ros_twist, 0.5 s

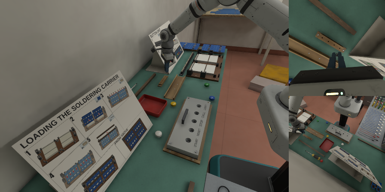R 647 -291 874, 1 -1 -100, 52 -86 1, 7. Base. Camera 451 613 1370, 30 -73 -61, -94 -33 -6

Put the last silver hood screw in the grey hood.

twist: {linear: {x: -0.137, y: 0.115, z: 0.013}, angular: {x: 0.00, y: 0.00, z: 0.70}}
gripper: {position: 0.000}
cmd_vel: {linear: {x: 0.000, y: 0.000}, angular: {z: 0.000}}
